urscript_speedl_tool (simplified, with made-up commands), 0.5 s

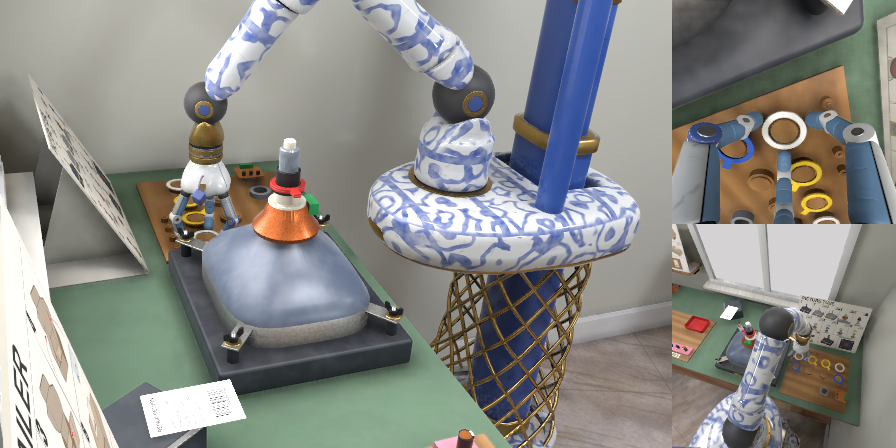R -188 690 1270, 0 100 0, -88 0 48, 56, tips 0 -36 147, 31 18 147, -31 18 147. Base. Camera 711, 4 46 89, 100 -8 0

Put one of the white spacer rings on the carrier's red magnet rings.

speedl(in_tool([0.001, 0.002, 0.002, 0.00, 0.00, 0.00]), a=5)
rq_move(192)
set_thumb([0.000, 0.010, -0.003])
set_index([-0.011, -0.007, -0.003])
set_middle([0.012, -0.006, -0.004])
set_base([0.000, 0.000, 0.000])
